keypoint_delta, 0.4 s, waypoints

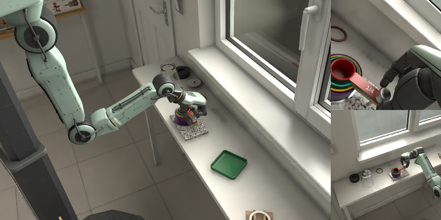R 12 967 1121, 0 100 0, 89 0 45, 15, tips 14 32 150, 26 80 151, 8 53 89, -13 49 80. Base. Camera 1064, -7 63 77, 99 11 0

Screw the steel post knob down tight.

R500500500513500507486500493t491513499i510487499m500500499r500500499
